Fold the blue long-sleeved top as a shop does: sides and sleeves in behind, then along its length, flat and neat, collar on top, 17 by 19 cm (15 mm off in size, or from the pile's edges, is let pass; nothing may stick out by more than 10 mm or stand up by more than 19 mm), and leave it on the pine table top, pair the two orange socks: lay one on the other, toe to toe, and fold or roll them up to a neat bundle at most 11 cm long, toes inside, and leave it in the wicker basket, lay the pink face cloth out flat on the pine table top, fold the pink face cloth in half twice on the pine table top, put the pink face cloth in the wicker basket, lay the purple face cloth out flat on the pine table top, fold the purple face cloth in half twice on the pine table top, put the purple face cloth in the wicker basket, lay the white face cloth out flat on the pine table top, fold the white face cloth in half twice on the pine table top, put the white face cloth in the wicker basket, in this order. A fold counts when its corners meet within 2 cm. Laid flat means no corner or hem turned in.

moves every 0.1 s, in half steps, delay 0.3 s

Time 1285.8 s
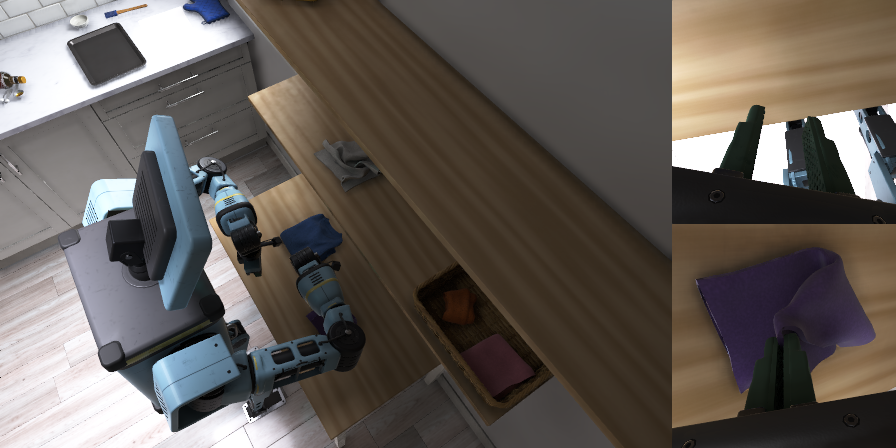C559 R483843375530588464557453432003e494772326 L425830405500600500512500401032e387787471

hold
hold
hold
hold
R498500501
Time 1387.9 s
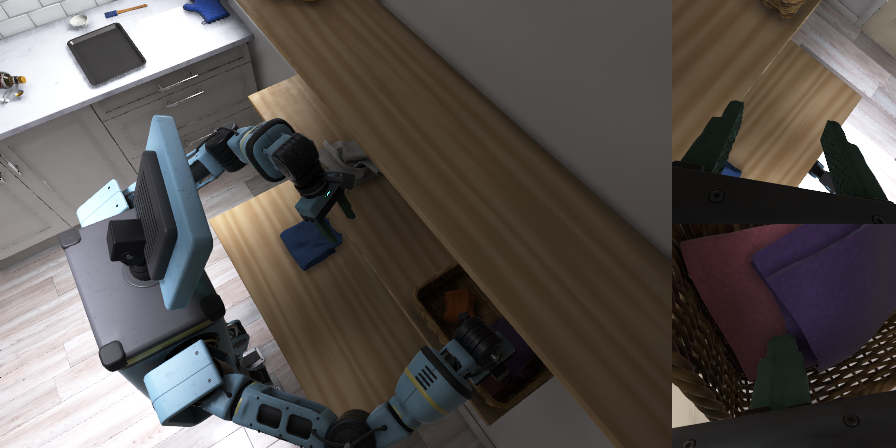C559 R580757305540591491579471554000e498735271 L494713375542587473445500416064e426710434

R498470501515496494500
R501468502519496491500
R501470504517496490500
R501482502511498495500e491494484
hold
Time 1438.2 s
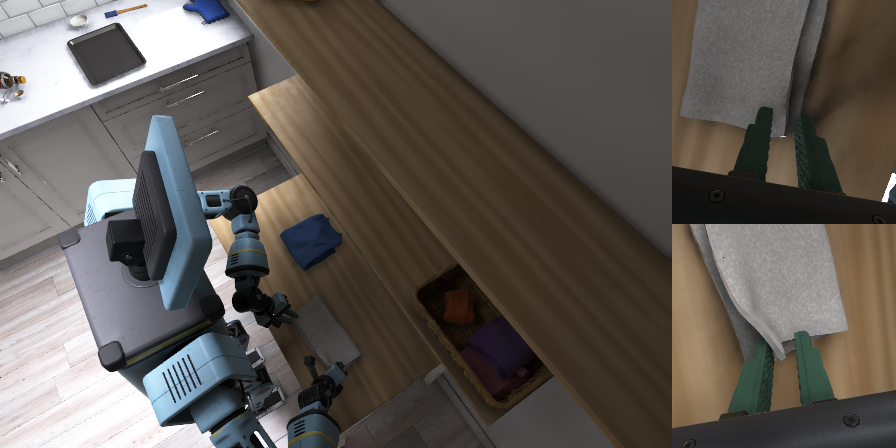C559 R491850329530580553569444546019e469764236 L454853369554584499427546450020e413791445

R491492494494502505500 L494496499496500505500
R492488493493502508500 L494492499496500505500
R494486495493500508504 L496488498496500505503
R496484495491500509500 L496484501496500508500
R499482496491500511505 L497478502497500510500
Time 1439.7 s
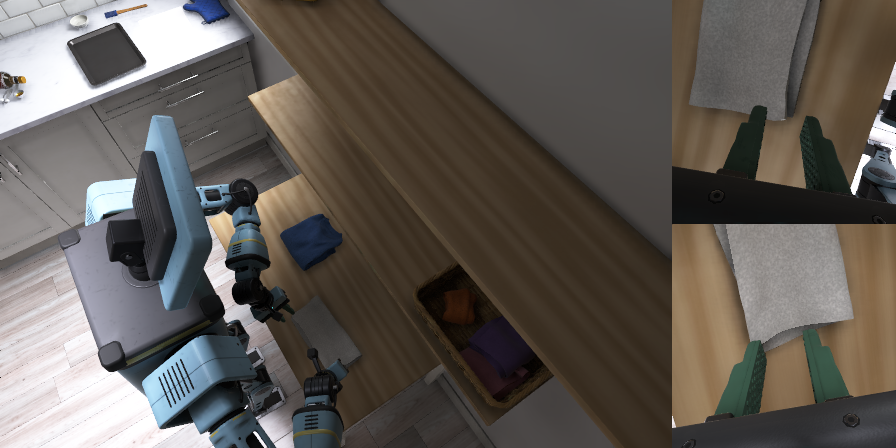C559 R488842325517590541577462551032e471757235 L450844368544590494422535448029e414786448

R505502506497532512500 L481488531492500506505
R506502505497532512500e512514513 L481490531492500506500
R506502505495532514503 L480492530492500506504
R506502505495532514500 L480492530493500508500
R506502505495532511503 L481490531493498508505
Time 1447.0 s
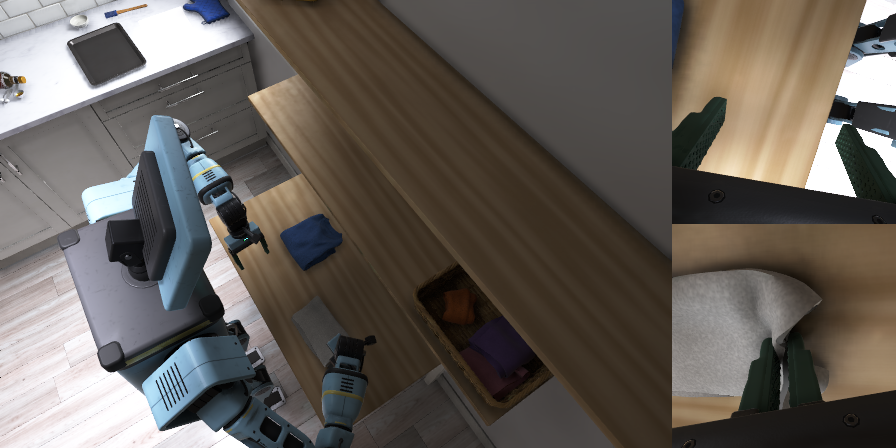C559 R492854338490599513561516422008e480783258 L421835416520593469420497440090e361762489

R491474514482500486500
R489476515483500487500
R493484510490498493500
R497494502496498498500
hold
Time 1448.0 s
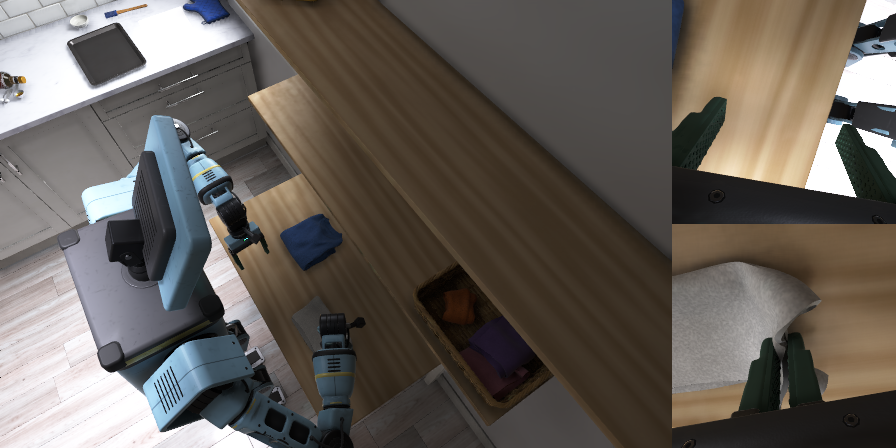C559 R490846341504600495562494422008e484786267 L421835416520593469420497440090e361761489

R480484530479500485500e519510570
R478486531481500487500e524498574
R478488531483500487500e521494573
R476494532485500489500e516496573
R475500533485500489500e511494573
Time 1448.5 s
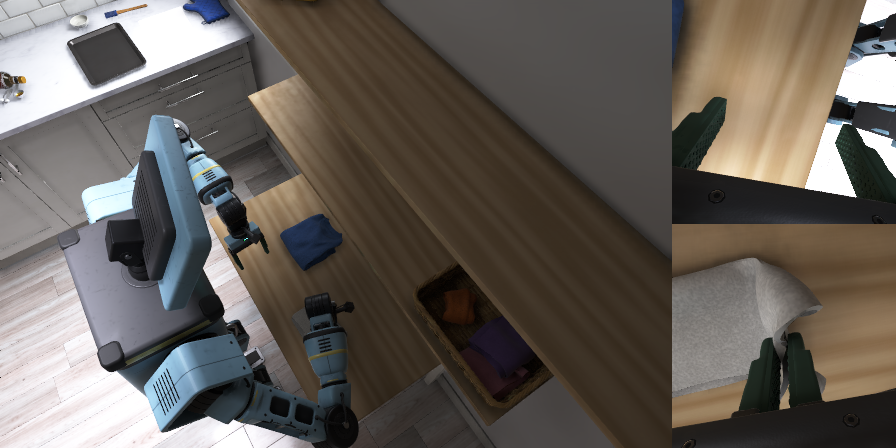C559 R486841348516597480560475424008e487789281 L421835416520593469420497440090e361762489

R476506532487500489500e507492571
R478510531489498491500e504492566
R477514529491498494500e503492562
R478516528492500496500e501490559
R480520527494500495500e498490556
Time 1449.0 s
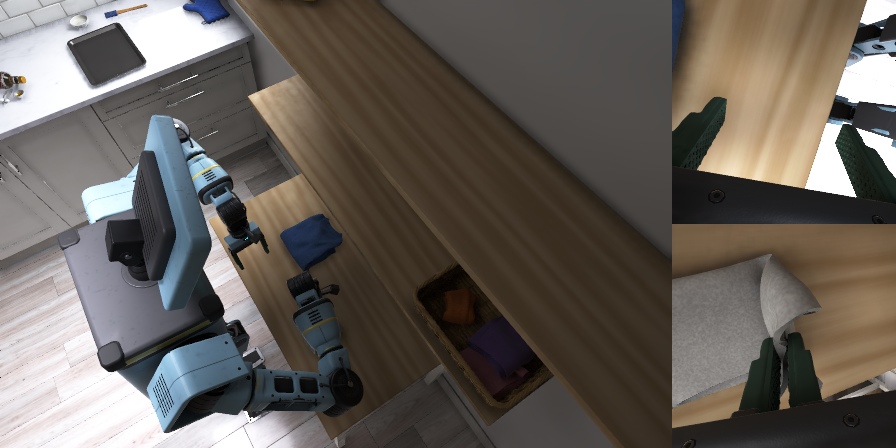C559 R479841357526591467556458428008e491788301 L421835416520593469420497440090e361761489

R482522523494500495500e495492548
R489514513e497496530
hold
hold
hold
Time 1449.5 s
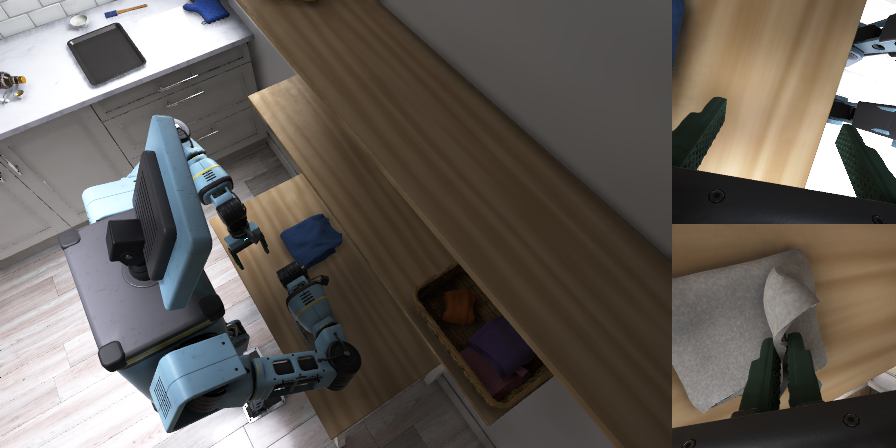C559 R474846364531587461554450432008e490785317 L421835416520593469420497440090e361762489

R496506505499500498500
R491510511e497496522
R489512513497500500500e497490527
R492510513e498492524
R491510511499500498500e497494522
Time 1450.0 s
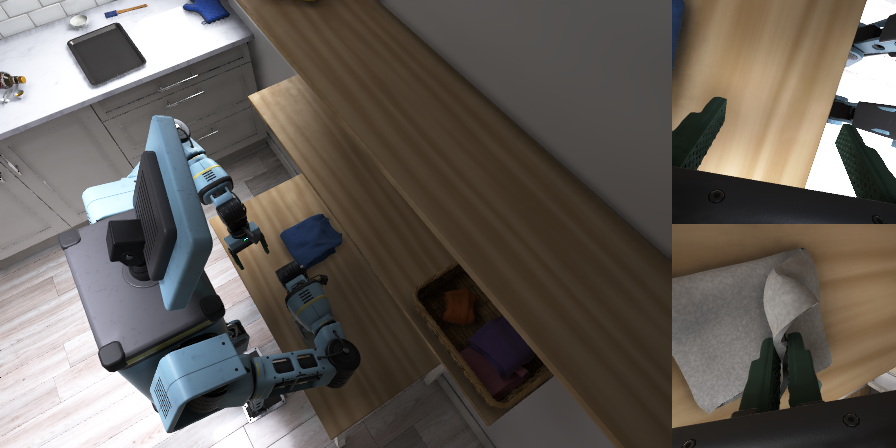C559 R473847365531586460553450432008e490786318 L421835416520593469420497440090e361762489

R491510509499500498500e495494521
R493508508499500498500e495492521
R493508508497500500500e497492520
hold
hold
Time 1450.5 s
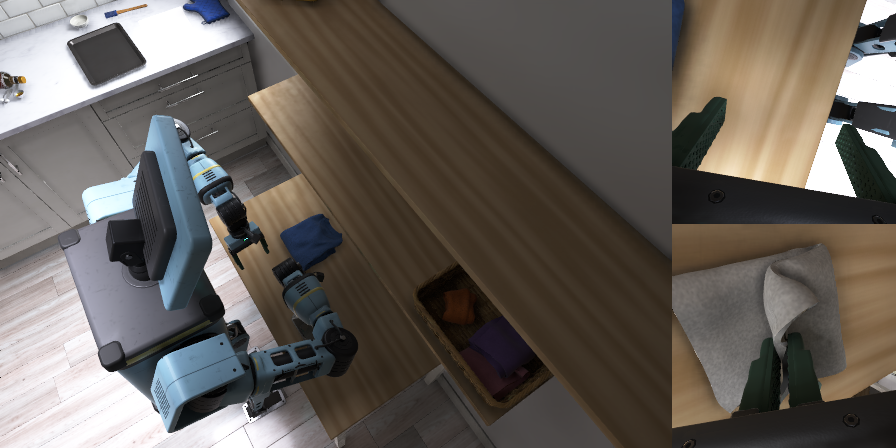C559 R471850368532585459552448433008e489783325 L421835416521593469420498440090e361762489

hold
hold
hold
R500500503503500500510e505488506
R500500503503500500508e508480507
R498498501501500502511e506482508
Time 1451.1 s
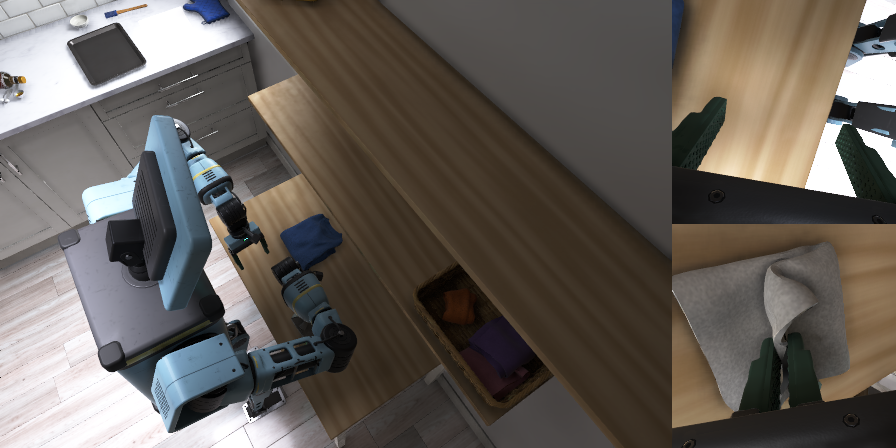C559 R470851369532585458552447433008e489782327 L421835416520593469420497440090e361762489

R498496501501500502500e505484506
R497496502501500502514e505486506
R497494502501500502500e505484506
R497494502501500502503e506484505
R495488506505500504500e506486501
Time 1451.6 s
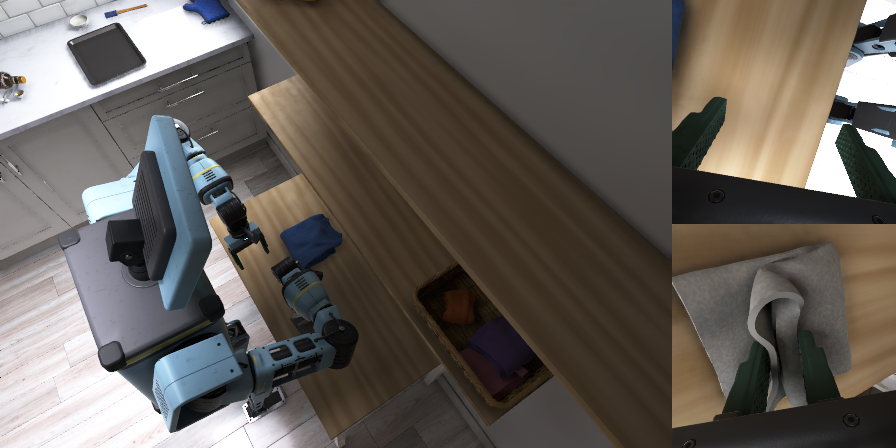C559 R470850369532586460553449432024e490778329 L421835416520593469420497440090e361762489

R493484510506500505503
R493478510506500505500
R491476509508500507504
R490474507510500507500
R489476505513500511504
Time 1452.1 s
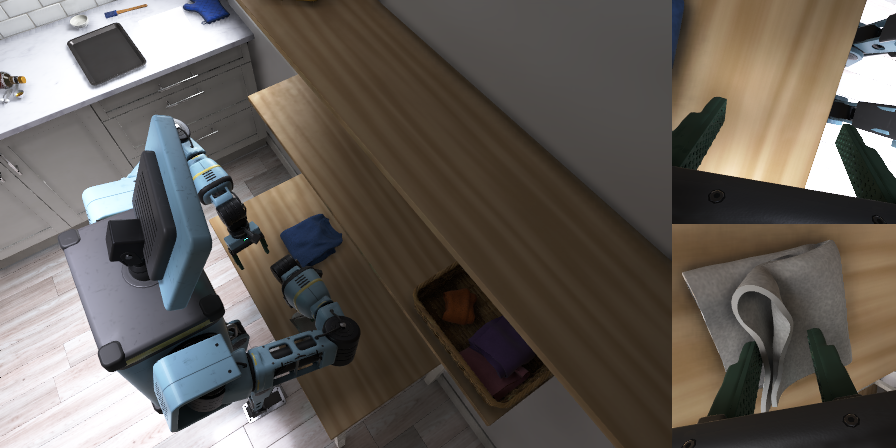C559 R468848371529588463554453431038e492775330 L421835416521593469420497440090e361762489

R488476504514500512500
R488476501515500511504
R487476499514500509500
R487476499513500511500
R493486500
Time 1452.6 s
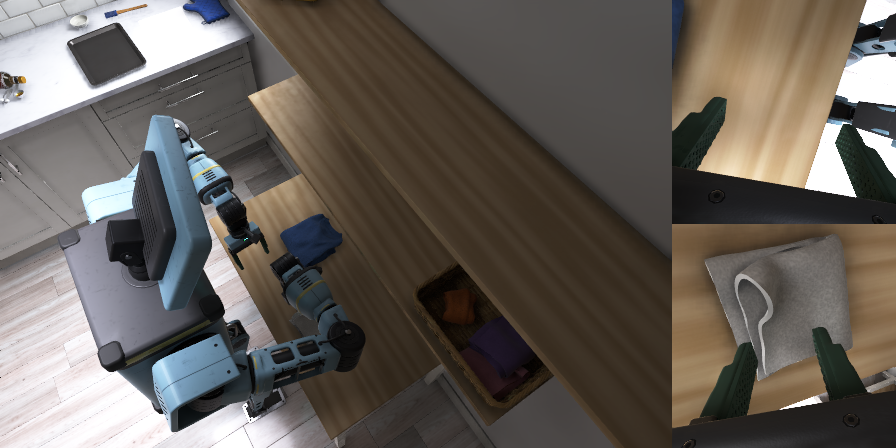C559 R465841372522594472558465427046e494772325 L421835416520593468420497440090e361762489

R499496498
hold
hold
hold
hold
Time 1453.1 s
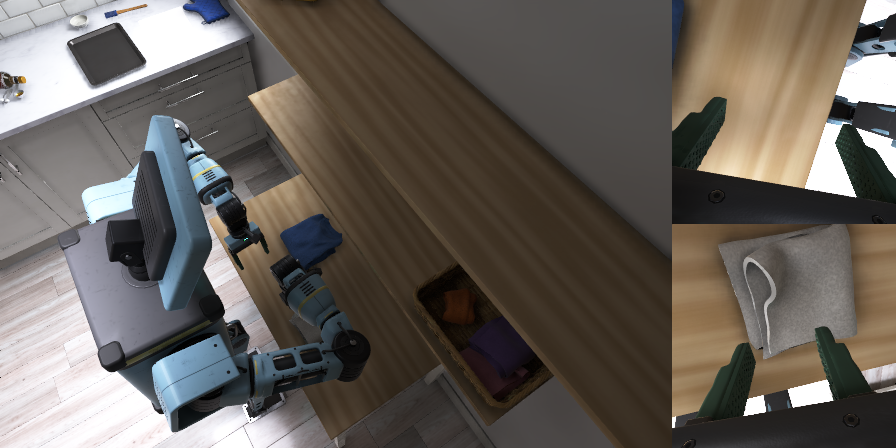C559 R463836372515597481560476424050e497771320 L421835416520593469420497440090e361762489

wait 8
R500502500502486503497
R500502500505470504500
R499502498505464504500
R499502498504464505500e507486490
R499504498504464505500
R499504498505464504497
R499504498504466505500
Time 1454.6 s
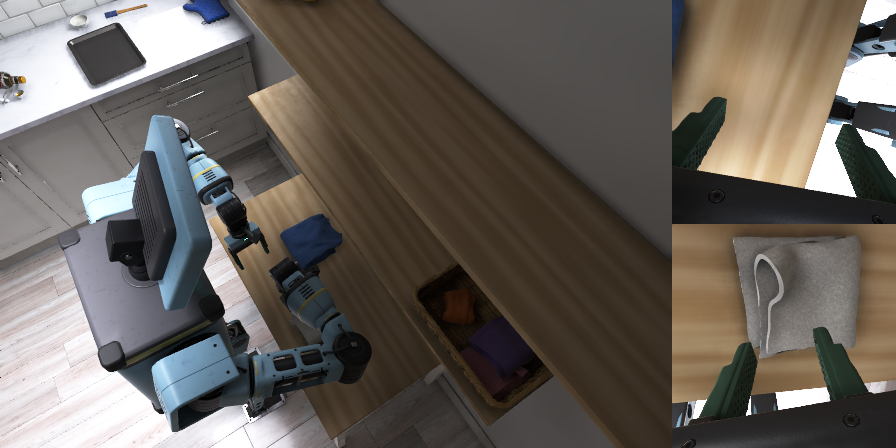C559 R463837372516598486573479436047e497770318 L421835416520593469420497440090e361762489

R499504498504466505500
R497506500505464504500
R497506500505464504497
R499506498504466505500
R499506498504466505500e505488486
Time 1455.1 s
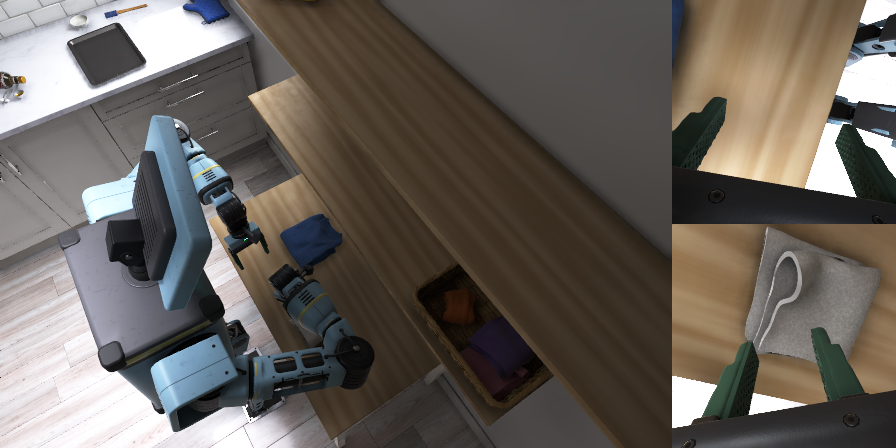C559 R463838372515599495592484464044e499767314 L421835416520593469420497440090e361762489

R497506500504464505500
R497506500505464504496
R495508496505464504500
R495508496504466505500
R498508497504466505500
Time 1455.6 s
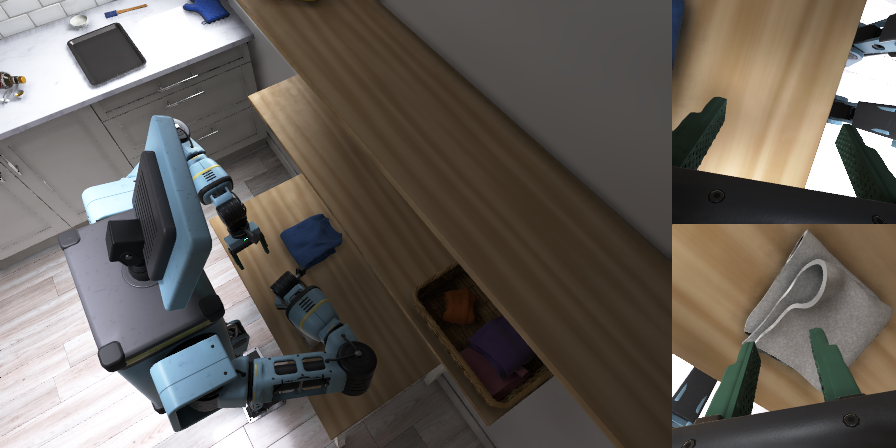C559 R462839372511599503599489496041e500765310 L421835416521593469420497440090e361762489

R498510497504464505496
R495512496505464504500
R496514498505466504500e503492490
R495514496504466505500
R496514498504466505497
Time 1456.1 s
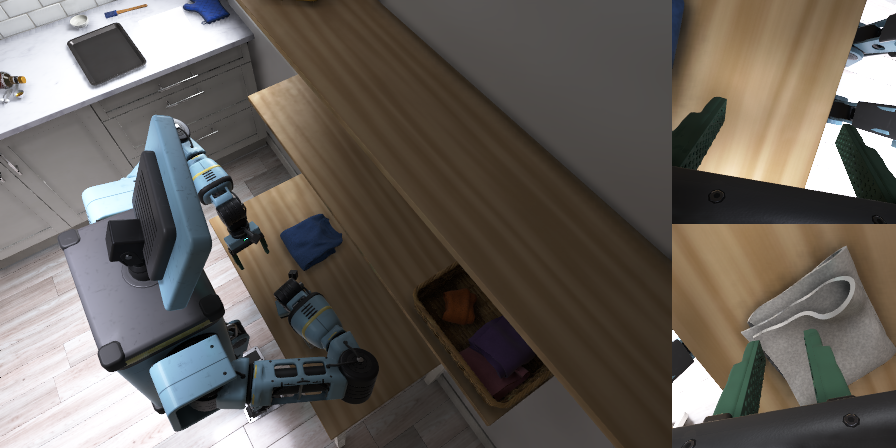C559 R461842371505599509595493530033e501764306 L421835416520593469420497440090e361762489

R496518498504472505500
R497518500502482503500
R498522501501492502500
R497524502
R495528504
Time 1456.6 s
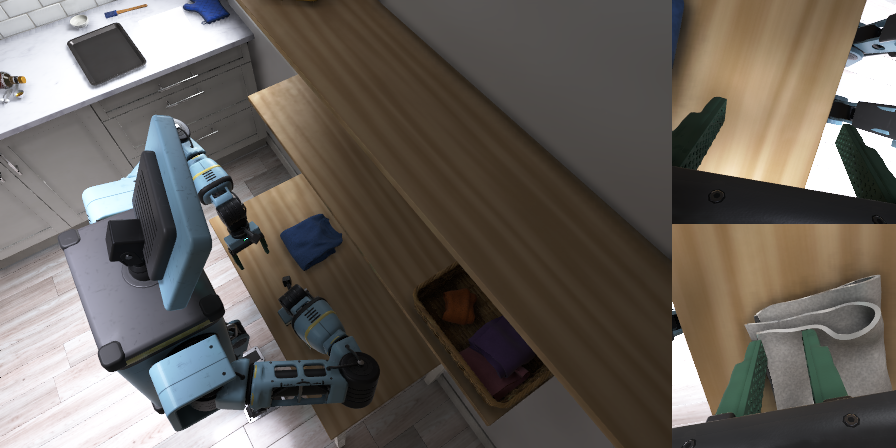C559 R460846370497599513581495558030e501763304 L421835416520593469420497440090e361762489

R498526504
R500516503
hold
hold
hold
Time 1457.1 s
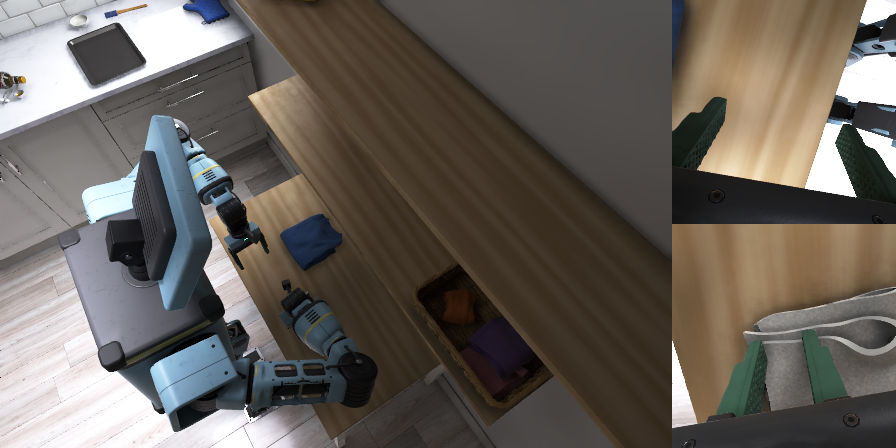C559 R459853371496599513579495561030e500767305 L421835416520593469420497440090e361762489

R500500500
R500494500
R503486500
R506480501
R506476501
R510476500500500497500
R517478503498500494500
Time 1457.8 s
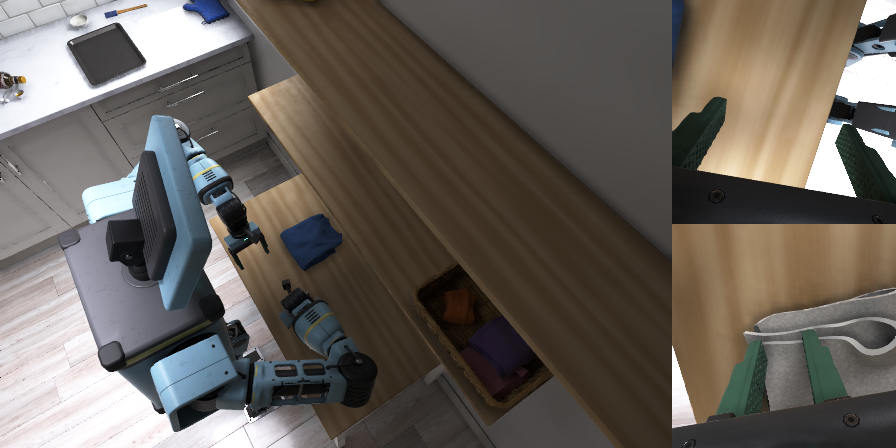C559 R459852371496599513579495561030e500766305 L421835416520593469420497440090e361762489

R526478506498500494500
R529482506498500494500e505476504
R520490503
hold
R500500500
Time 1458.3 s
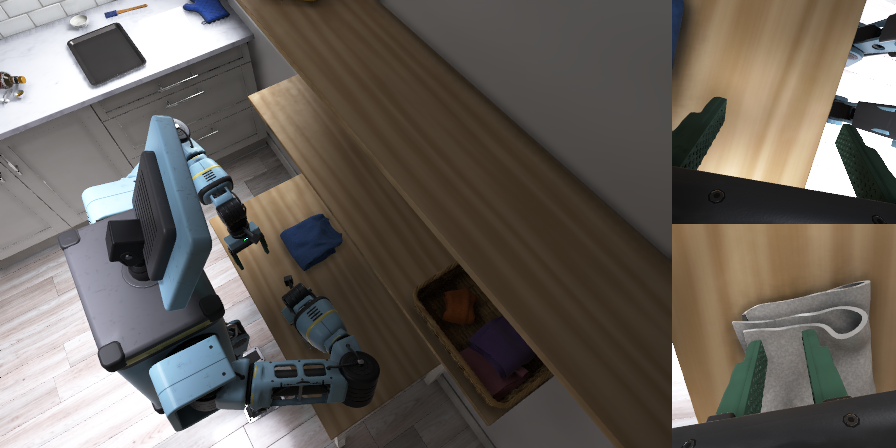C559 R463846371499599513579493561030e501762304 L421835416520593469420497440090e361762489

hold
R502500503
R515500507
R527498510500500497500
R525498511502500496500
R520502510502500496500
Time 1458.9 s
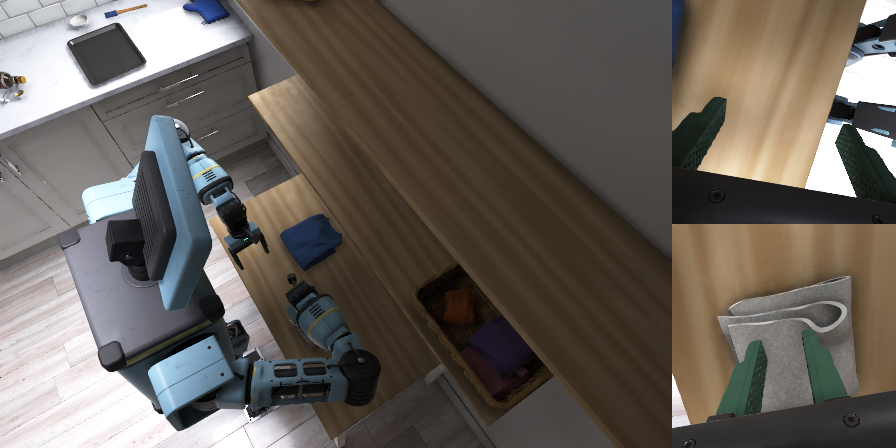C559 R466844372501599512579492561030e502760305 L421835416520593469420497440090e361762489

R509508509
R501516509
R498524511
R497528512
R495528511
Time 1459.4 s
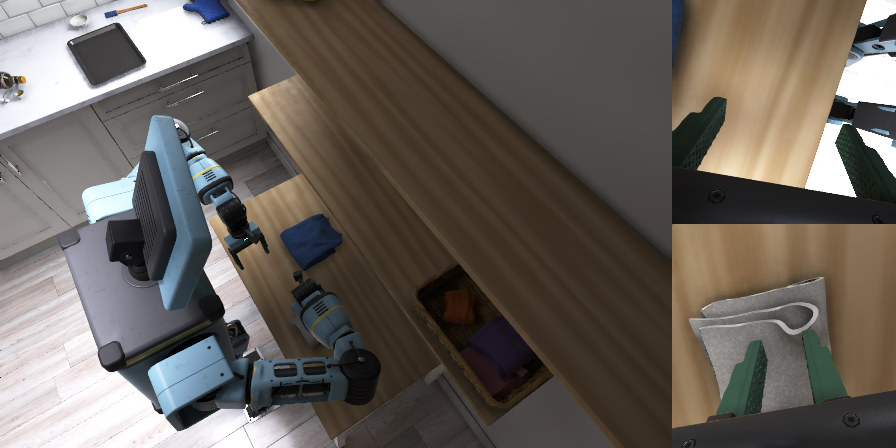C559 R471845375503599513579489561030e502759305 L421835416520593469420497440090e361762489

R497524510
R498518507
R498514504
R500508503
hold
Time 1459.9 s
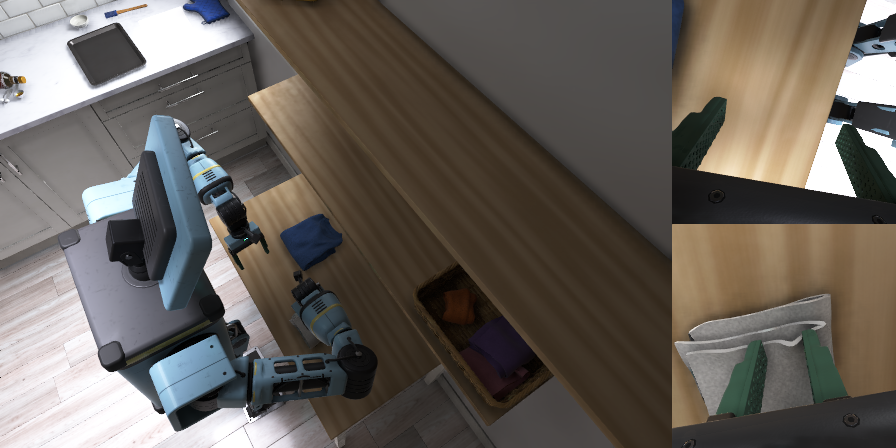C559 R471852378503599513579489561030e500764309 L421835416520593469420497440090e361762489

hold
R500492500
R500482500
R502480499
R502480496
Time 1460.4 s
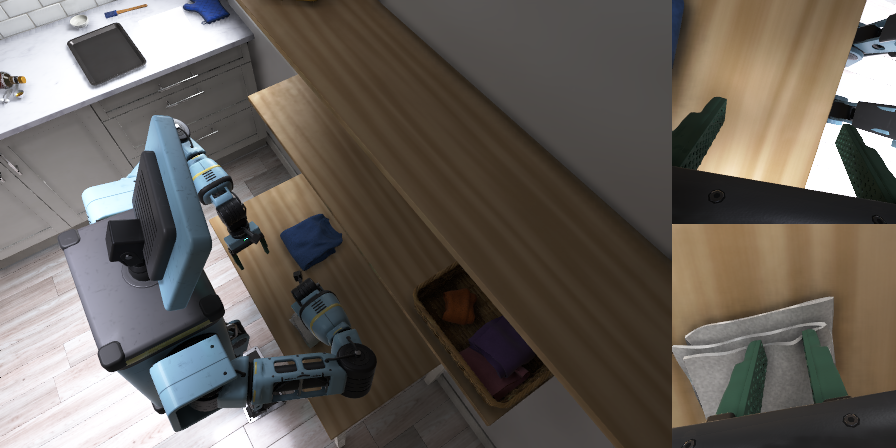C559 R470853378503599513579489561030e500765310 L421835416520593469420497440090e361762489

R502480489499500498500e506480495
R504480482496500495500e506478495
R507480475495500494500
R509482471494500495500
R503490480
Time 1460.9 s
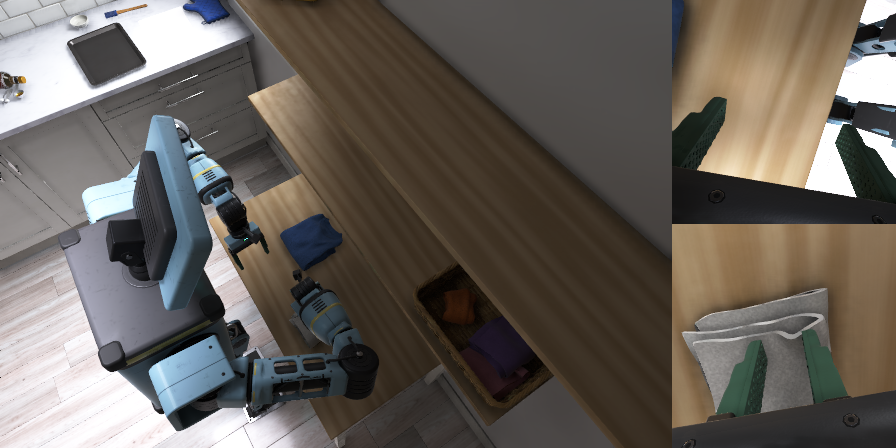C559 R471848377504599513579489561030e501762308 L421835416520593468420497440090e361762489

hold
R500500500
hold
R502500496500500500510
R509500479
R515500459496500501520
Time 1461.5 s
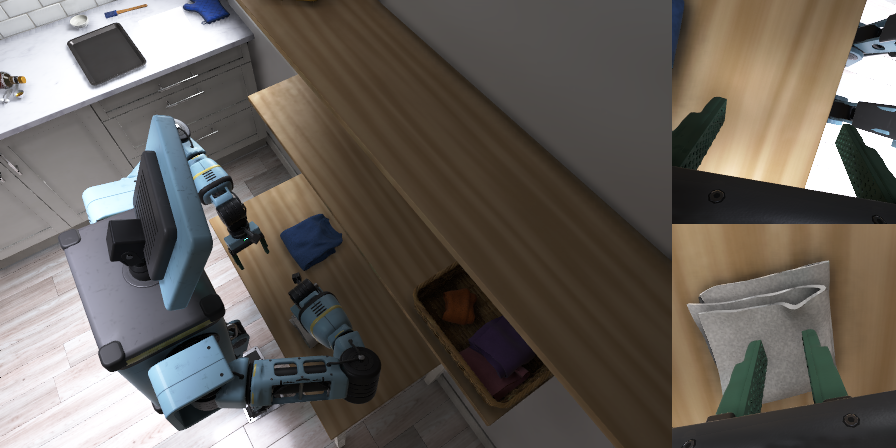C559 R472845372507599509578488561030e502758306 L421835416520593469420497440090e361762489

R519502454
R517504458497500502511
R512506466495500504500
R510506473494500502500
R509510481
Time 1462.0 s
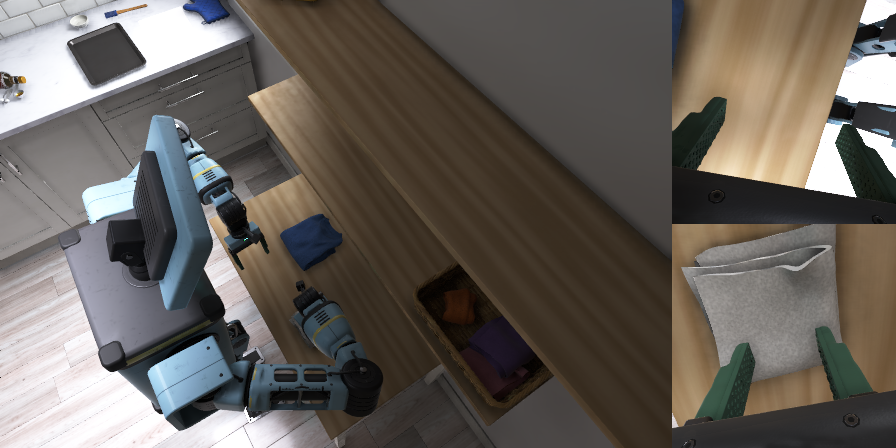C559 R475845364507600507578490561058e502757299 L421835416520593469420497440090e361762489

R505516486
R503520490
R502522493
R500520497
R497514502
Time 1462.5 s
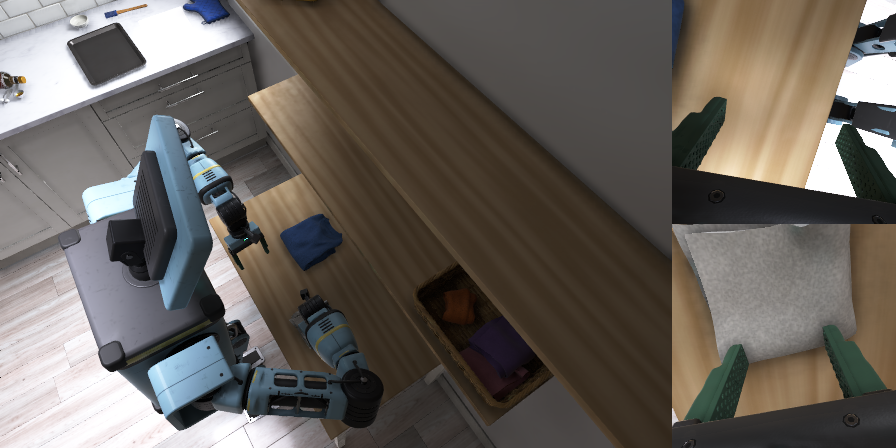C559 R477848358505600504578493562062e502757293 L421835416520593469420497440090e361762489

R498508507
R498504507
R496504505
R496502505
R495502506e501496512
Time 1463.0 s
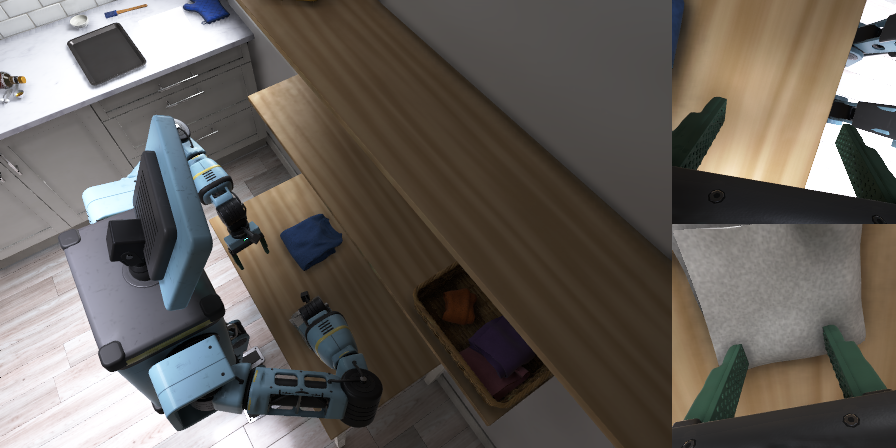C559 R477852358505600504578493562062e502760294 L421835416520593469420497440090e361762489

R495502506
hold
R498500501
hold
hold
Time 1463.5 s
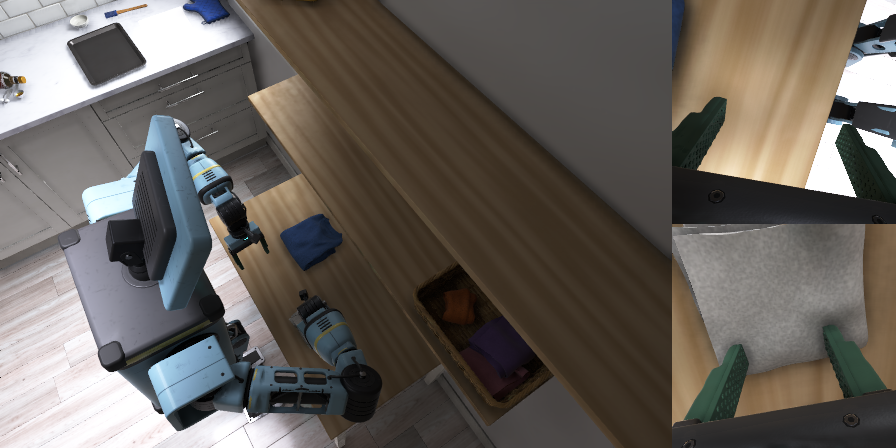C559 R476852360505600504578493562062e502760296 L421835416520593469420497440090e361762489

hold
R498504501
R498508501
R500510500
hold
R500504500
R500502500
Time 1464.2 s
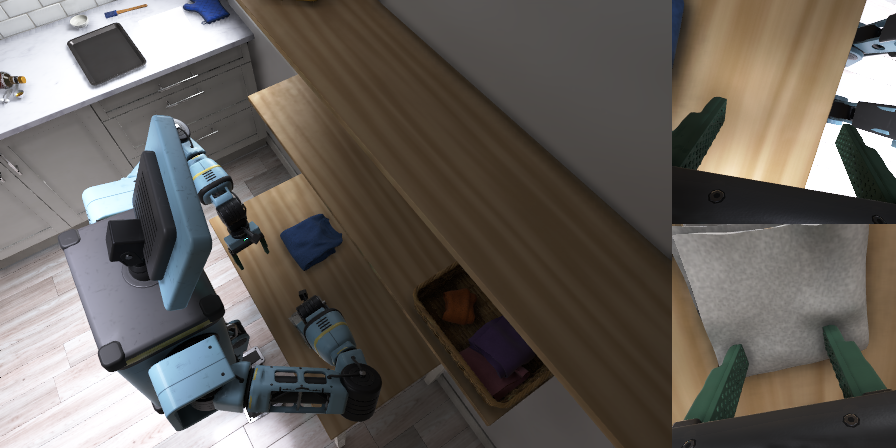C559 R476853360506600504578493562062e502761297 L421835416520593469420497440090e361762489

R500494503
R500486503
R501480504
R499478506500500500490
R497480510502500499500
R498484514504500499482
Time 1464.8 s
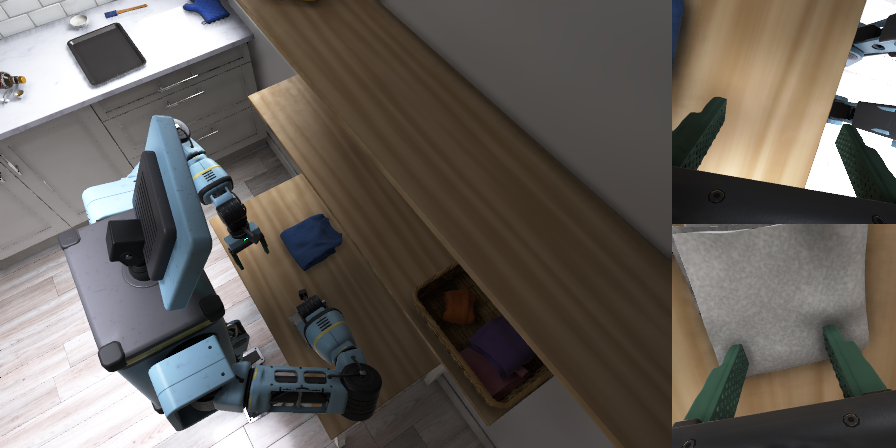C559 R476852360505600504578493562062e502760297 L421835416520593469420497440090e361762489

R495488521504500499500
R492490526503500498490
R490490530505500496500
R488492531
R491496519503500500500
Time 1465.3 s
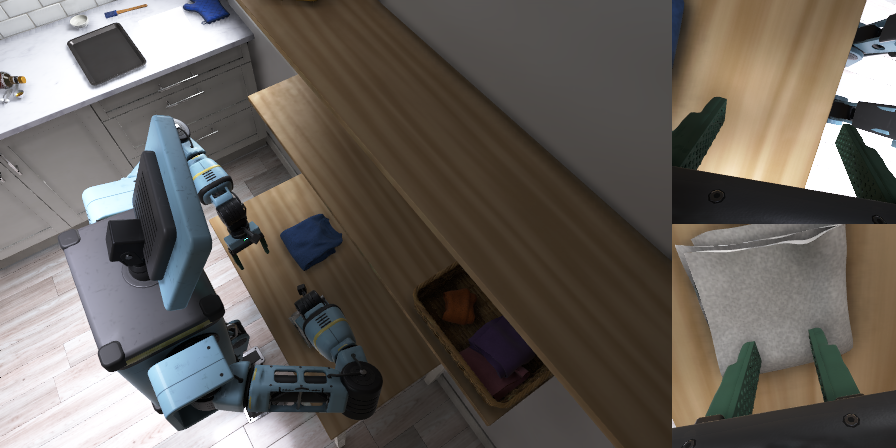C559 R475848363506600506578491562041e502758298 L421835416520593469420497440090e361762489

hold
hold
R505502504507500490503
R510502507513502478505
R512504506517502475500
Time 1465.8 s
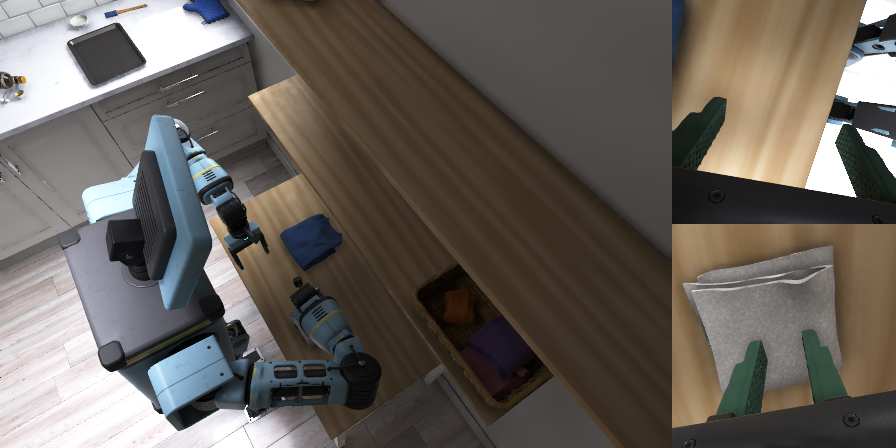C559 R473846369507599510578488561030e502759303 L421835416520593469420497440090e361762489

R512504506517500475503
R509506506515500477500e497516502
R509506506515502477500
R505508504513500481500
R501512502511500485500
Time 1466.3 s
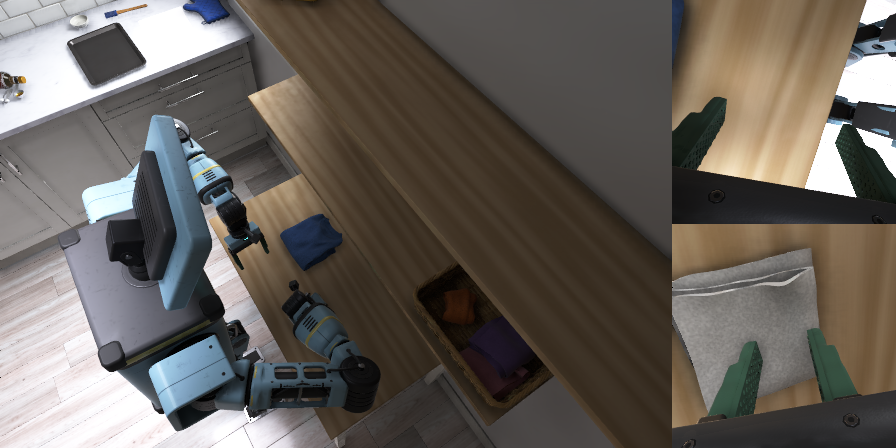C559 R475846371524595521575468558038e501763301 L421835416520593469420497440090e361762489

R500516500509500486500
R502518499509500489500
R500512500505500494500
hold
R500502500500500500503
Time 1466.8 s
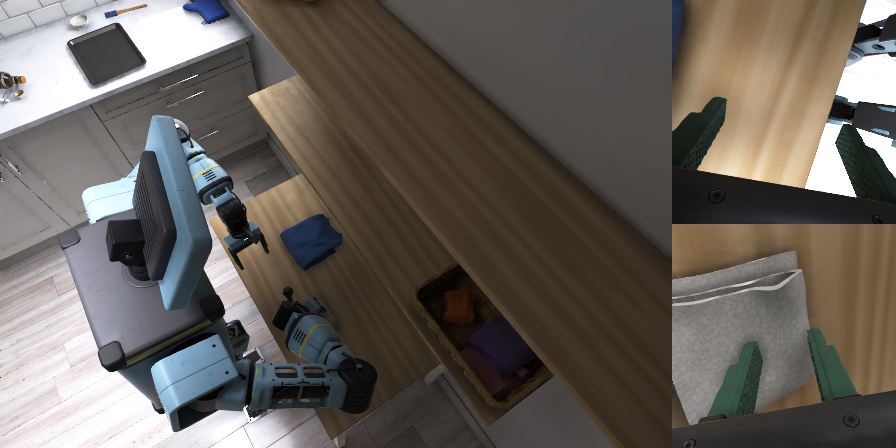C559 R477849372540586531568449553038e500769302 L421835416520593469420497440090e361762489

R502502499500500500503
hold
R500502500
hold
hold
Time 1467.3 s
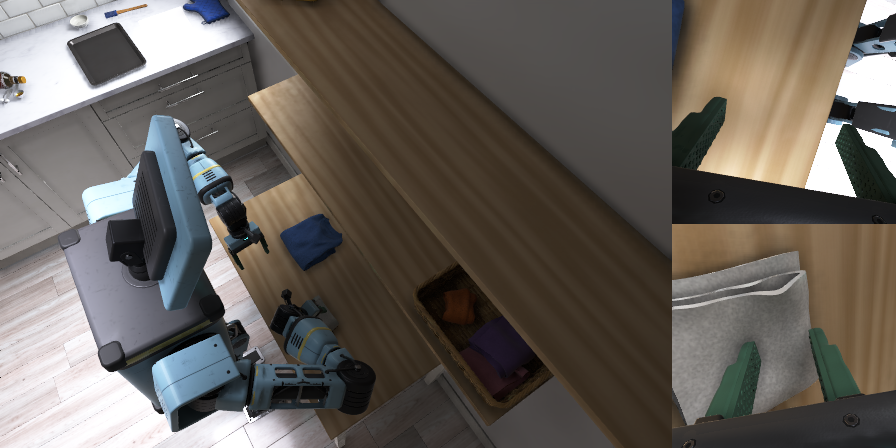C559 R477851372543584534566446552041e499771301 L421835416520593469420497440090e361762489

R499500496
R500500490502502499500 L500500497500502500500
R498502484 L502500493
R496502481 L504500492500502500500
R495502476500502497500 L505500489500504500500
R495502469 L503500488499506498500
R495500462502502499500e498500474 L505500484499506498500
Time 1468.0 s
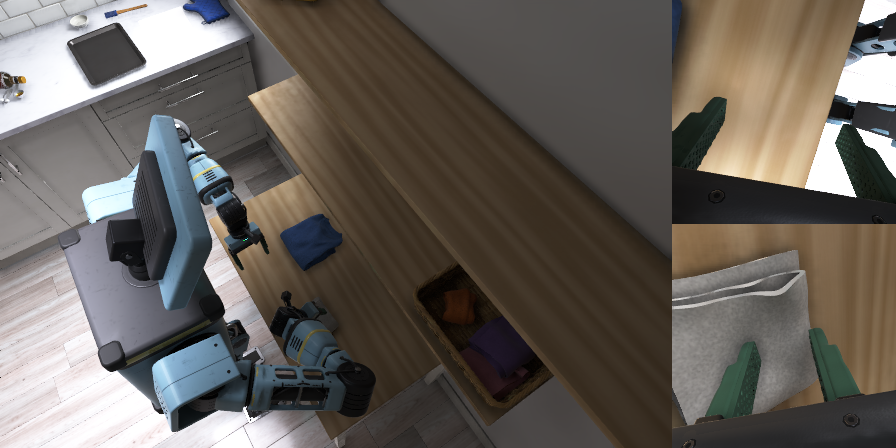C559 R476850370544583534566445551041e499771300 L421835415520593468419497441090e362762489

R493500456503504498500e497502465 L506500481499506498500
R491500450e489512451 L507500480500506500500
R491500447500504497500e482518439 L509498479502504499500
R492502449502504496500e482516441 L508498477500504497500
R492500451e480512443 L506500478499506498500
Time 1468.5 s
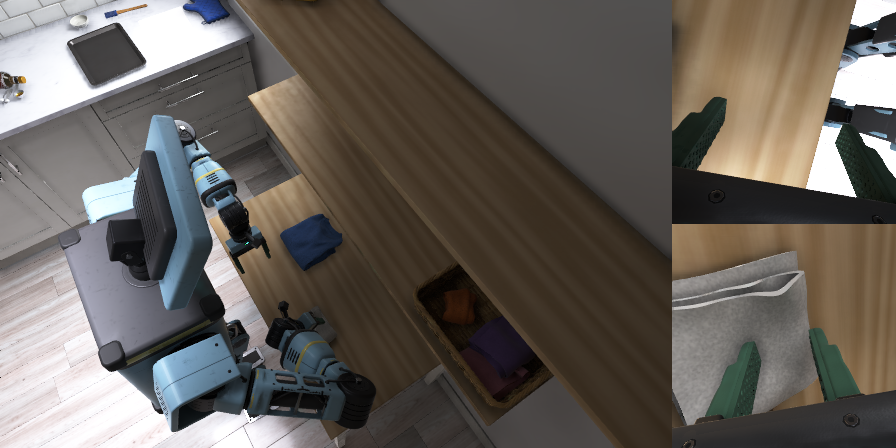C559 R475850361546582534566443548041e498772293 L423835411519592467416498445090e366763488

R492500451500502497500e479512441 L506500481499506498500
R492500451500504497500e477508445 L507500482499506498500
R493502453502504496500e474506444 L509498481499506498500
R493502453e472504441 L509498481500504500500
R491502454502502499500e476502446 L506500481500504500500
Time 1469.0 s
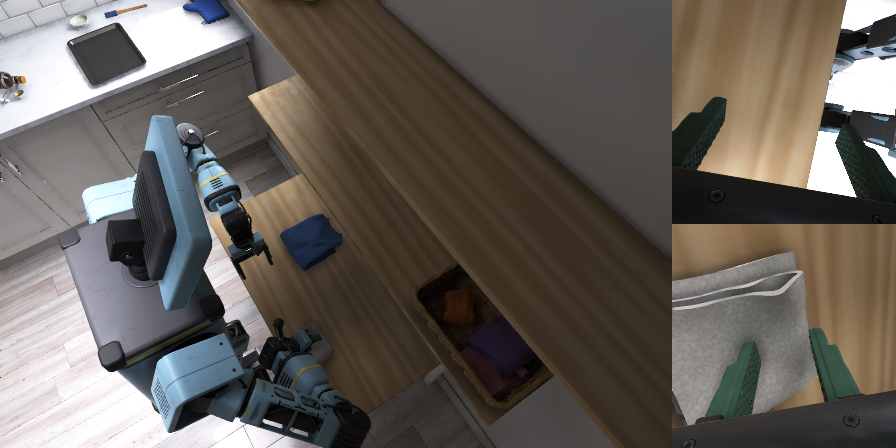C559 R473850347549580534566440546041e493776277 L425835405519592466414499449090e372765486

R491500457503504498500e473500450 L504500482499506498500
R495500462502504496500e471500454 L505498484500506497500
R495500466e476496460 L505500486500504497500
R496502474500502497500e487496475 L503502488500504500500
R496500478 L505500489500504500500
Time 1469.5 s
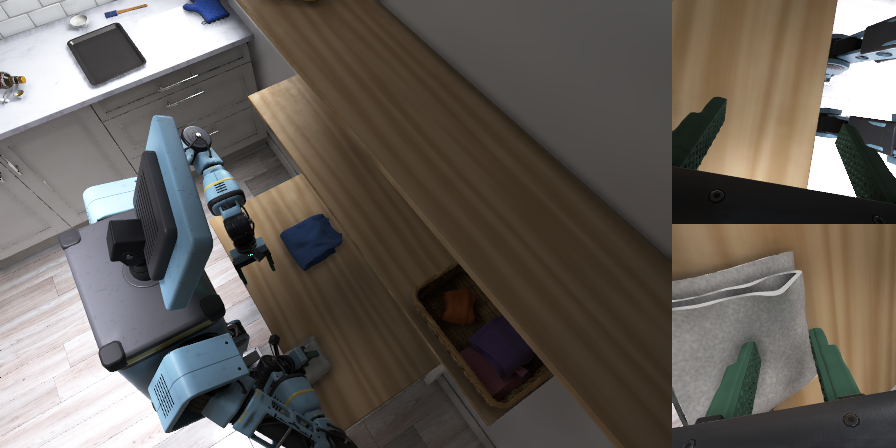C559 R470850335552578534566438542041e487776262 L426835400518592464411499454090e378767485

R497500482 L504498492
R498502487500502500500 L502500493500502500500
R500502493 L502500496
hold
hold
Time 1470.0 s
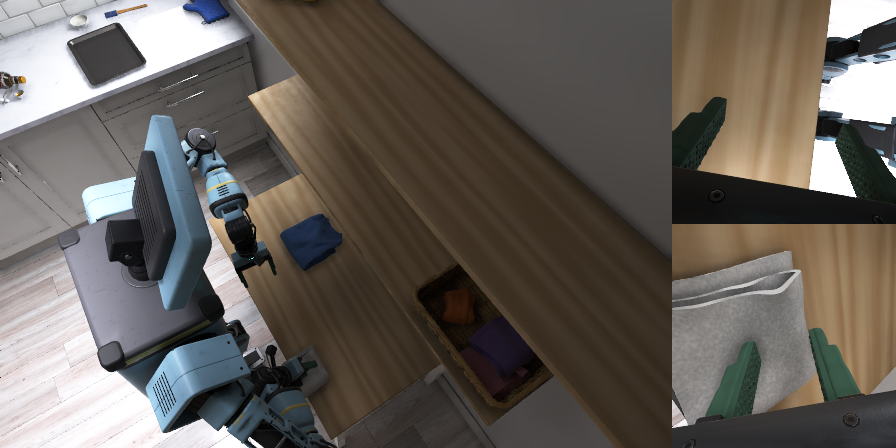C559 R469850328554577534565436541041e483775255 L427835397518592464410500457090e381767483

R498502497
R495500496500500497500
R494500495
R492500496502498496503e491506491
R492490496504498492500e488506487
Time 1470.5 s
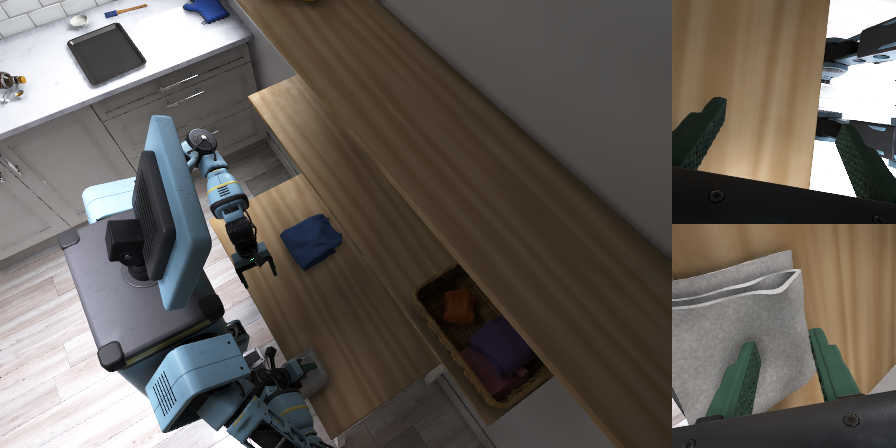C559 R469850327555577534565436540041e482775254 L428835396517592464409500458090e382767483

R492478496507498490500e489504488
R490472497509500489500e490506490
R488474497509500486505e483512487
R477482492513498481500e470522482
R463490483515496477504e461530481
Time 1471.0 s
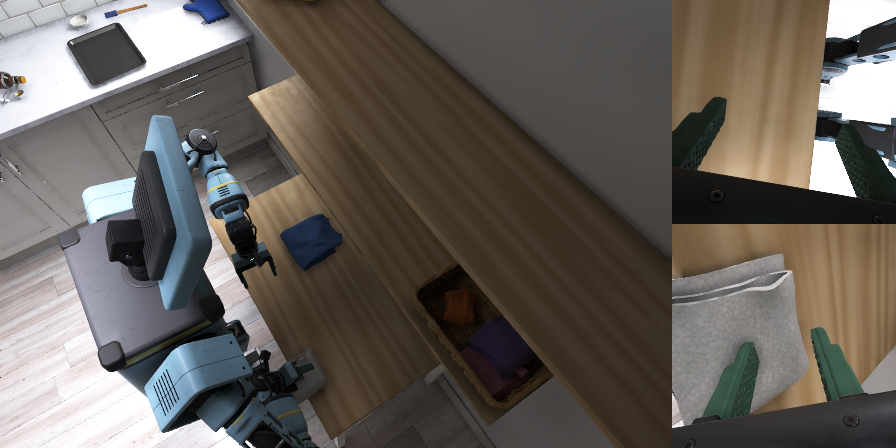C559 R467847326559571538560430538044e480776252 L428835396517592464409500458090e382767483

R451494474515496477500e458536483
R443496470517496475503e453538483
R446496473517496475500e451538484
R454496477515496477500e453532487
R465508483515498479500e460530492
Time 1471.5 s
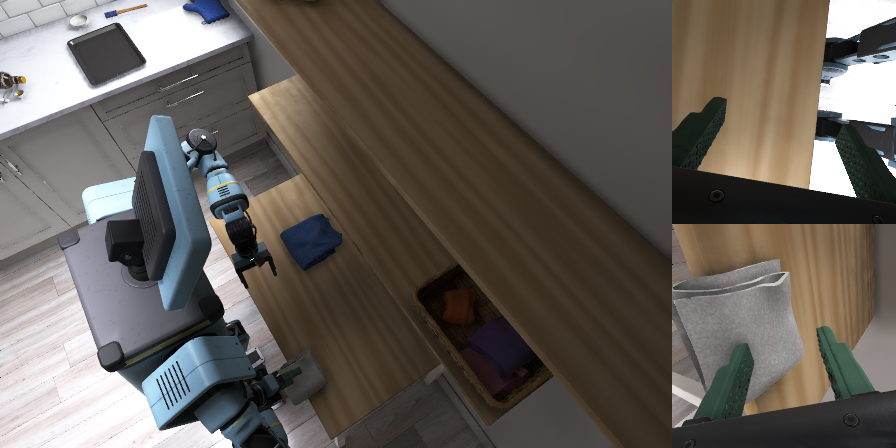C559 R457843321570553547545416530056e472782247 L428835396517592464409500458090e382767483

R476520488511498482500e463530497
R484538492509500486500
R488546494509500486503
R496530498
R499510498
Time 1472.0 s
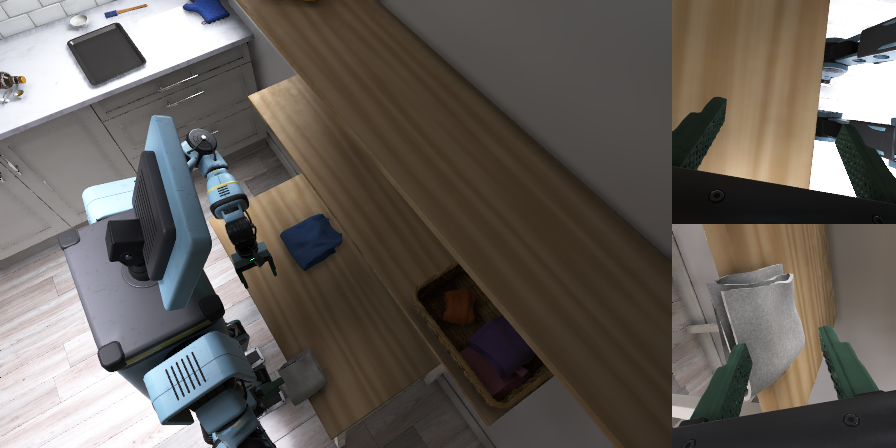C559 R447846316577532555526405519056e460792244 L428835396517592464409500458090e382767483

hold
hold
hold
hold
R501514502504500495506
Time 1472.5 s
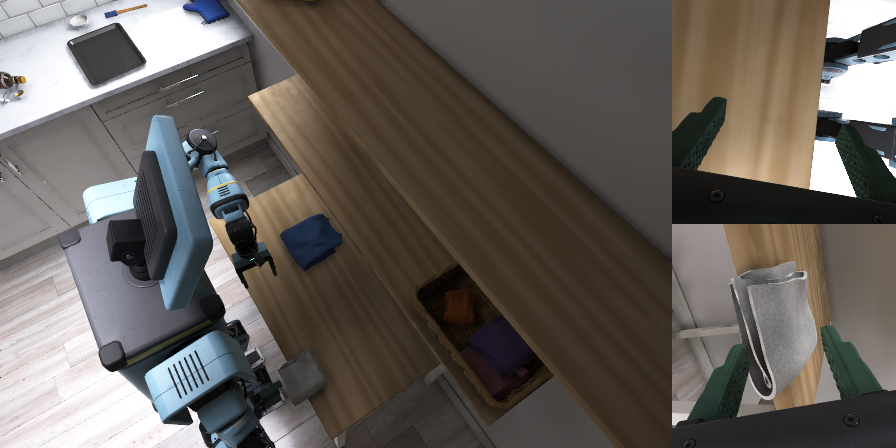C559 R446851315578526556521403515059e456797247 L428835396517592464409500458090e382768483

R501528502507500492513
R501528502506500491500
R505520504506500491504
R516514508
R525512514
R534508520
